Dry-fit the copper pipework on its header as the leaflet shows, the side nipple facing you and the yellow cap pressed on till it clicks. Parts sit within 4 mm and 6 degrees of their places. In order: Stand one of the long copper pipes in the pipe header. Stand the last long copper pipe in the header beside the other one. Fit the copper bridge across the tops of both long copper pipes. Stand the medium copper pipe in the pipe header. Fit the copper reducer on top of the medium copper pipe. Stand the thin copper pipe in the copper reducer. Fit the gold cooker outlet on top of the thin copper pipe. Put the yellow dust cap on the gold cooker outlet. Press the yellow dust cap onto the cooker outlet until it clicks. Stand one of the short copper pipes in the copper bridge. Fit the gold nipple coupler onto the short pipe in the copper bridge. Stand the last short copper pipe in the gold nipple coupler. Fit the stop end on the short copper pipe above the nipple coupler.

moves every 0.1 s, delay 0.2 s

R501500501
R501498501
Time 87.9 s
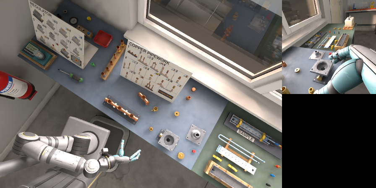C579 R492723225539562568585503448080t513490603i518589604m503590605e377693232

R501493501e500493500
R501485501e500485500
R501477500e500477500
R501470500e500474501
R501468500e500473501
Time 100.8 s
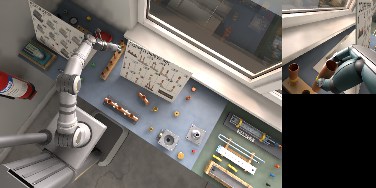C579 R467752376515590540594500465016t513524604i518553605m503553605e427677296

R491487433499522500500
R490493432499522500500
R489498431499521500500
R489502431499521500500
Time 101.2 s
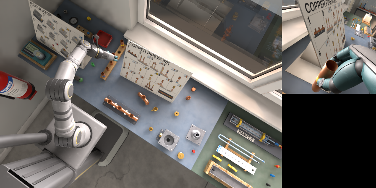C579 R464745356523590536583501445016t513524604i518553605m503553605e424663287

R489505431499521500500
R489508432499521500500
R489510432499521500500
R489511433499521501500
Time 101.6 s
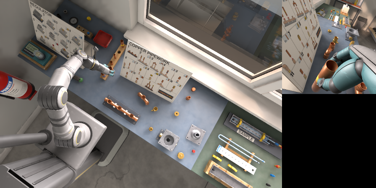C579 R460746331532590529566501425016t513524604i518553605m503553605e421654276

R489512433499521501500
R490513434499521501500
R490514436499521500500
R491514442499519500500
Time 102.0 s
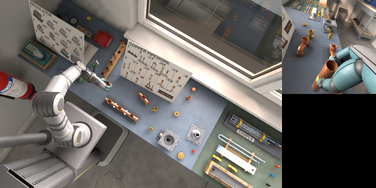C579 R457749312537590522550501413016t513524604i518553605m503553605e421651271

R493511453499515500500
R496508466500511500500
R498505479500507500500
Rt500503499i500497499
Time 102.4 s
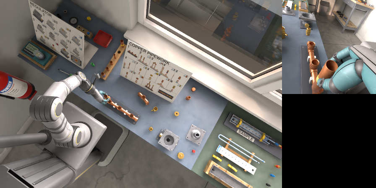C579 R454754293540590514532500405016t513524604i518553605m503553605e420649266

hold
hold
Rt500504499
hold
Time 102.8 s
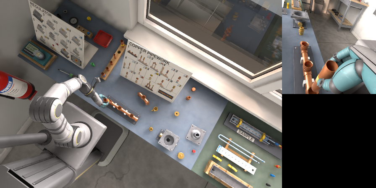C579 R453755289541590512527500404017t513524604i518553605m503553605e421648265

R502500501499500501500
R503500503499500503500
R503500504499500504500
R504500504499500505500
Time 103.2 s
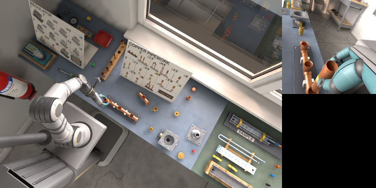C579 R453755290540591512527500404017t512524604i518553605m503553605e421648266

R504501504498500505500
R503502503498500505500
R503503503e499502505
R502505502e498503505
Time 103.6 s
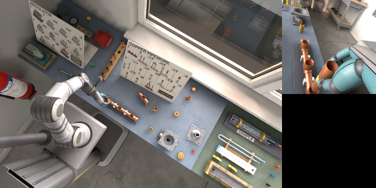C579 R454755291535593510527500404017t512524604i518553605m503553605e422649266

R501506501
R501507500
R500507500
R501507500
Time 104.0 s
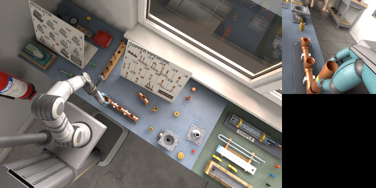C579 R454757291534594509527500404017t512524604i518553605m503553605e421650268

R500507500
R501506500
R501506500
R501507500
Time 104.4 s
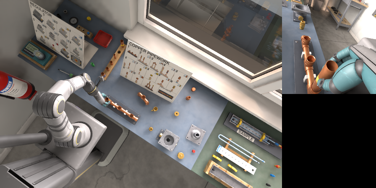C579 R454759291534594509527500404017t512524604i518553605m503553605e422651270

R501507500
R501507500
R500505500
hold
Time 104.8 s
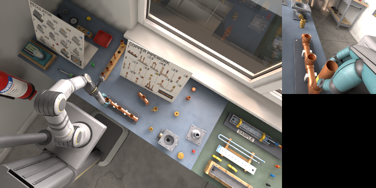C579 R454762291534594509527500404017t512524604i518553605m503553605e422652272

R500501500
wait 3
Rt501503500i500498500
Rt500501500i500499500
Rt500499500i500501500m500501500
Rt500499500i500501500m500502500
Rt500498500i500502500m500503500
R501500500t500497500i500503500m500503500
Rt500495500i500506500m500505500
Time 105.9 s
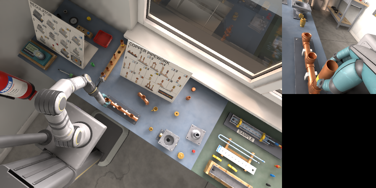C579 R454763291534594509527500404019t512522604i518554605m503555605e422652273

Rm500505500
hold
hold
R501498500t500498500i499502500m500502500
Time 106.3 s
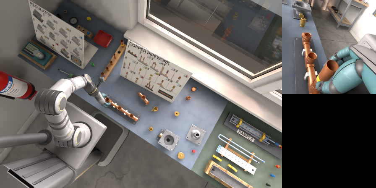C579 R454763291534594509527500404029t512518604i518560605m503560605e422652273

R499491499t500496500i499505500m500504500
R497481499500499501500i500504500
R495466500500496500500
R493454502500493500500
R493444510500489499500
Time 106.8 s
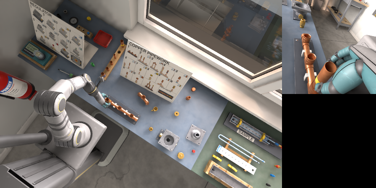C579 R454760291533594510528500404036t512515604i518564605m503564605e422651271

R494441520500485499500
R499448535500481498500
R503459548501478498500
R507474559501476498500
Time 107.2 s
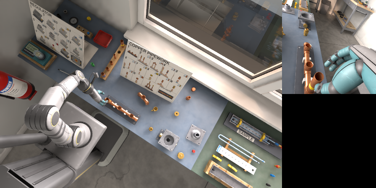C579 R451744294532594513538500407038t512514604i518565605m503565605e419645257

R509487566501475498500
R510497569502475498500
R510504571502476498500
R508508571503476498500
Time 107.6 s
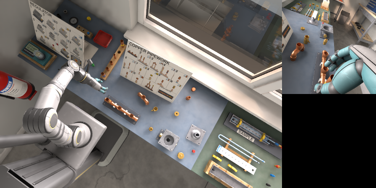C579 R453733315529593523563500422038t512514604i518565605m503565605e419646260

R507510571503476498500
R506512571503475498500
R506513571503475499500
R507516571503475499500
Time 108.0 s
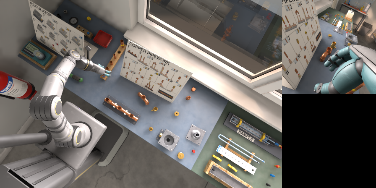C579 R455735335524592531579500439038t512514604i518565605m503565605e420650269

R509519570503474499500e504526534
R513523567503474499500
R517526564503474499500
R524530560503474500500
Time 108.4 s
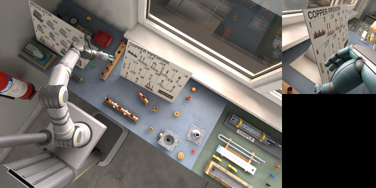C579 R457739358516591539593500463038t512514604i518565605m503565605e422658280

R530533556502475500500
R534535550502476500500
R535535542502477500500
R530529531502481500500
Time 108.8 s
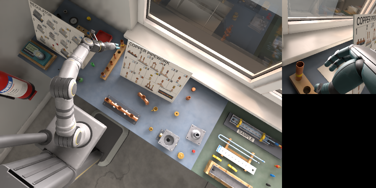C579 R464748379504590544600500491038t512514604i518565605m503565605e427669291

R523521520501486500500
R514512510501492500500
hold
hold
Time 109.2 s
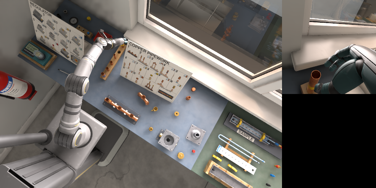C579 R473758391495590544599499513038t512514604i518565605m503565605e435681296

hold
hold
R501508501500500501500
R501517503
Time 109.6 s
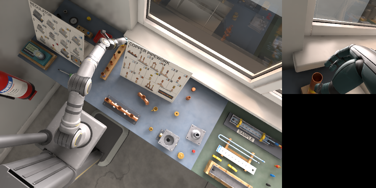C579 R475760392493589544599499517038t512514604i518565605m503565605e437682296

R500526505
R500530506t501503500i500497500m500498500
R500529506t501504500i500498500m500499500
R500525505501499500500t501507499i500496499m500499500
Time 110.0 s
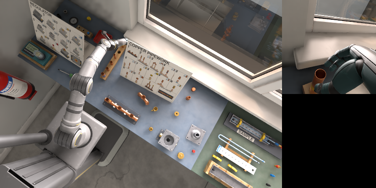C579 R475765393492589544599500517038t512514604i518565605m503565605e437686298

R500516503t500501500i500499500
Rt500503500i500497500m500498500
Rt500498500i500500501
Rt500502500i500499500m500499500
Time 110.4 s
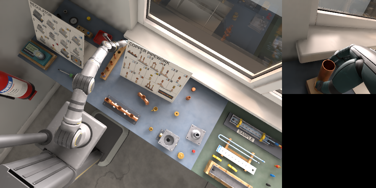C579 R474773395492589545598500517031t513519604i518562605m503564605e437693300

Rt500505499i500497499m500499500
Rt500504500i500494499m500496500
Rt500508500i500493500m500490500
Rt500502501i500497501m500489501
Rt500500501i500497500m500495500
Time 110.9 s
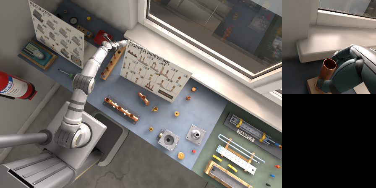C579 R474773395492589545598500517021t513523604i518556605m503558605e437694300

Ri500499500m500501500
Rt500506498i500497499m500501499
Rm500499499
Rm500498499
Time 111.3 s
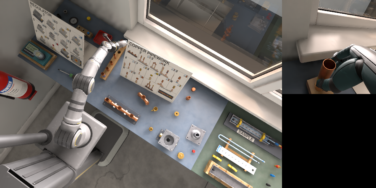C579 R474773395492589545598500517019t513523605i518554605m503554605e437694300

Rt500504499i499497499
hold
Rm500498500
hold
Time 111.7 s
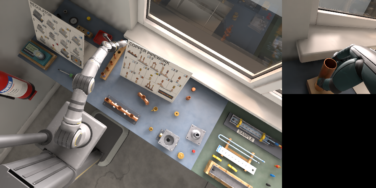C579 R474773395492589545598500517017t513525604i518554605m503554605e437694300

hold
R500492499
R500484499
R498479498
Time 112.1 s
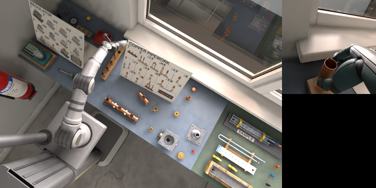C579 R474773395492589545598500517016t513524604i517554605m503553605e437694300

R496478496
R489477490e490472493
R481474483501500501500
R472469476
